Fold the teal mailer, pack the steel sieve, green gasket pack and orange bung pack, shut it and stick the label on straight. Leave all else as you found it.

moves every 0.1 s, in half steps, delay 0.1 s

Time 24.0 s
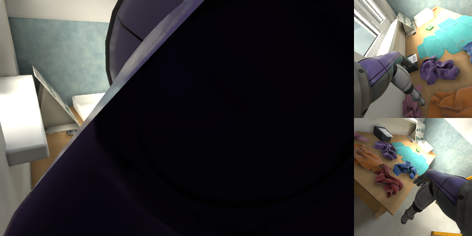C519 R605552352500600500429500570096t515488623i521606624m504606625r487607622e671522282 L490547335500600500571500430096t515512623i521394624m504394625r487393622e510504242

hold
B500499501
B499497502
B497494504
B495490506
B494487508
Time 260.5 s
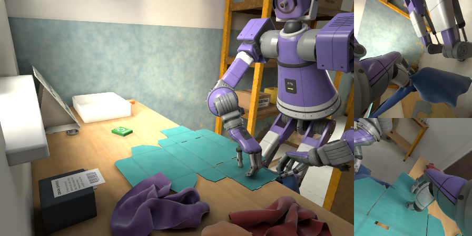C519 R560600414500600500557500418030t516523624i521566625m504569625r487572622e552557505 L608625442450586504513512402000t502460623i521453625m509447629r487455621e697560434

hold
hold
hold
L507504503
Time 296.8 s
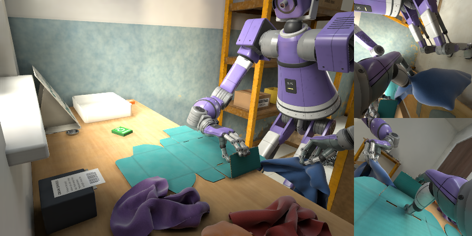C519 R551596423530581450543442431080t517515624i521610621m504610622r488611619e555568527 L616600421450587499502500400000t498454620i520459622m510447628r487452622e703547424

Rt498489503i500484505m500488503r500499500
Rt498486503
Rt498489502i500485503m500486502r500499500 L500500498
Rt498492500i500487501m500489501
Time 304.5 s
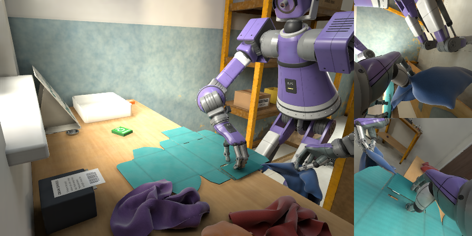C519 R552599423505600491554490417044t516518624i521575625m504578625r488576622e546558517 L617612430442581493512500401000t498454620i520459622m510447628r487452622e707551438

Rt500505500i500498500 L510504500
L512504500
Rt500504500 L512504500
L514506502
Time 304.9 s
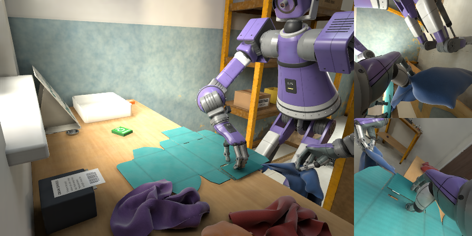C519 R552599423505600491554490417044t516518624i521575625m504578625r488576622e546558517 L618612430442581492512499401000t498454620i520459622m509447628r487452622e709550439

L515506504
Ri500499500 L517506504
Rt500503500 L519506503
Rm500499500 L519508503
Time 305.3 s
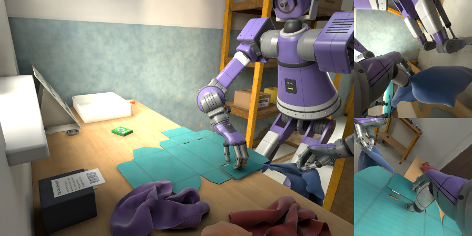C519 R552599423505600491554490417043t516519624i522575625m504578625r488576622e546558517 L620612430441581492512499401000t498454620i520459622m509447628r487452622e710549440

Rm500499500 L518506501
L519506503
L519506503502502498500
L521508505
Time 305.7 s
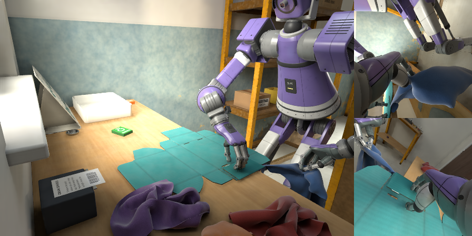C519 R552599423505599491554490417040t518521623i522575625m504577625r488576622e546558517 L622613431441581492512499401000t498454620i520459622m509447628r487452622e711548442

L521508505
L523508505
L521506503
L523508503
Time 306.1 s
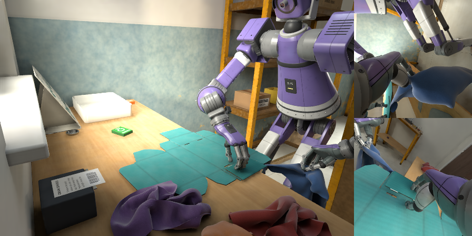C519 R552599423506599491554490417038t520524623i522576626m504577625r488576622e546558517 L625613431441580492512500401000t498454620i520459622m509447628r487452622e712547443

R496532503t495496501 L519506503
R496534503i499499500
Rt494495502 L498502498500500500500
L498502498500502498500
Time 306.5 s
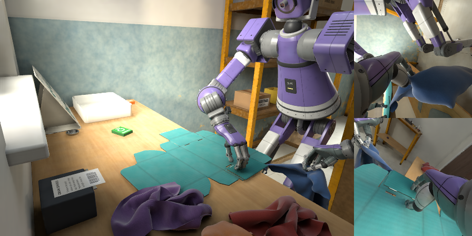C519 R552600423506599491554489417037t521525622i522576626m504577625r488576622e546558517 L626613432441580492513500401000t497454620i520459622m509448628r487452622e712546444

L504504499502502498500
hold
hold
L506502499
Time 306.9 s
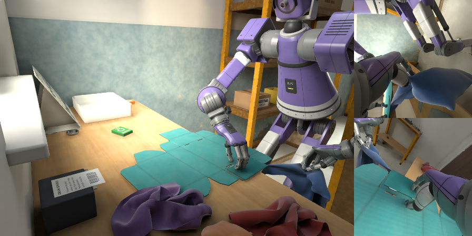C519 R552599423506599491554490417037t521525623i522576626m504577625r488576622e546558517 L625613432441580492513500401000t498454620i520459622m509448628r487452622e712547443

hold
Rt494494501
hold
hold
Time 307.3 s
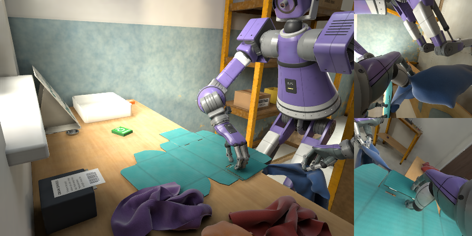C519 R552600423506599492554490417037t521525623i521576626m504577625r488576622e546558517 L625613431441580492513500401000t498454620i520459622m509448628r487452622e712547443

hold
hold
Rt494495502
hold
